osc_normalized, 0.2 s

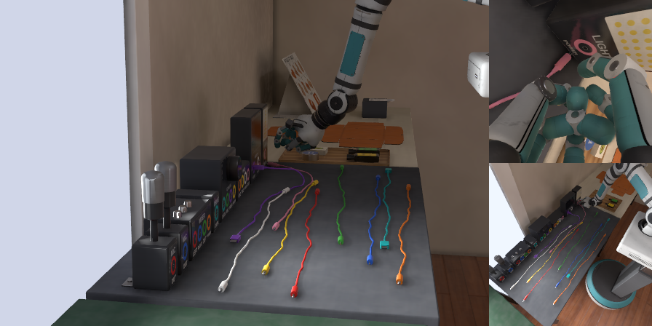R 672 -294 59, 69 -32 -64, -22 -95 24, 20, tips 0 10 129, 25 -8 147, 16 21 147, 14 -10 111, 21 8 86. Base. Camera 359 1984 519, 19 -96 -21, -98 -19 0

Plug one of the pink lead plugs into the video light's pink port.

[0.003, 0.000, -0.003, 0.000, 0.001, 0.007, 0.56, 0.000, 0.001, -0.006, 0.000, 0.000, 0.000, 0.000, 0.000, 0.000, -0.001, -0.001, -0.013, 0.000, 0.000, 0.000, 0.000, 0.000, 0.000]
